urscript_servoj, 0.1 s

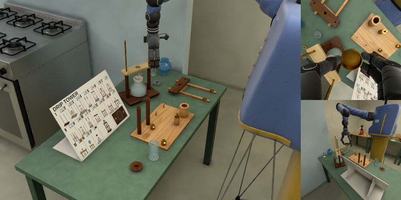R joints 109 39 -118 109 -71 10 34, 728 -221 294, -1 0 -100, -56 83 1, 49, tips 0 -36 176, 15 36 178, -15 35 178. Torso joints 746. Base. Camera 11 1191 1136, 38 -73 -57, -89 -46 0
servoj([1.9061, 0.6800, -2.0515, 1.9052, -1.2438, 0.1659, 0.5888])
rq_move(173)
set_thumb([0.000, -0.036, 0.176])
set_index([0.015, 0.036, 0.178])
set_middle([-0.015, 0.035, 0.178])
set_torso([0.746])
set_base([0.000, 0.000, 0.0000])

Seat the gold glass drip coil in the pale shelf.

servoj([1.9045, 0.6557, -2.0425, 1.7746, -1.2646, 0.2000, 0.5498])
rq_move(197)
set_thumb([0.000, -0.026, 0.174])
set_index([0.015, 0.029, 0.176])
set_middle([-0.015, 0.028, 0.176])
set_base([0.000, 0.000, 0.0001])
